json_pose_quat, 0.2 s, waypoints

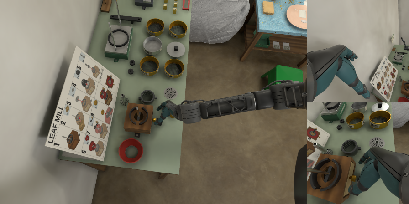R 453 -323 54, 61 34 -72, -3 -90 -44, 51, tips 15 3 124, 15 95 125, 6 43 74, -10 40 66. L 650 40 703, 3 -33 -94, -77 60 -23, 96, tips 15 12 123, 21 -106 124, 4 -106 125, -13 -107 122. Camera 439 7 1022, 4 -38 -92, -99 -12 1
{"right": {"position": [0.453, -0.323, 0.054], "rotation": [0.210, -0.924, 0.086, -0.309], "gripper": 0.051, "thumb": [0.015, 0.003, 0.124], "index": [0.015, 0.095, 0.125], "middle": [0.006, 0.043, 0.074], "ring": [-0.010, 0.040, 0.066]}, "left": {"position": [0.650, 0.040, 0.703], "rotation": [0.058, 0.419, -0.892, 0.157], "gripper": 0.096, "thumb": [0.015, 0.012, 0.123], "index": [0.021, -0.106, 0.124], "middle": [0.004, -0.106, 0.125], "ring": [-0.013, -0.107, 0.122]}}

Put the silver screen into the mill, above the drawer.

{"right": {"position": [0.443, -0.341, 0.062], "rotation": [0.193, -0.933, 0.055, -0.298], "gripper": 0.036, "thumb": [0.015, 0.014, 0.110], "index": [0.015, 0.083, 0.113], "middle": [0.006, 0.043, 0.073], "ring": [-0.010, 0.040, 0.067]}}
